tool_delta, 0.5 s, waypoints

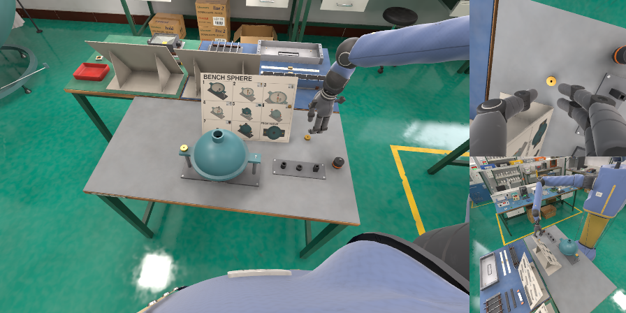R 346 760 702, -3 99 10, 11 11 -99, 36, tips 0 -30 176, 15 28 178, -15 29 178. Head -13 55. Camera 870, 0 82 57, 100 0 0

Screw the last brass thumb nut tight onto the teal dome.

R506507577488501496499t500500500i500499500m500500500
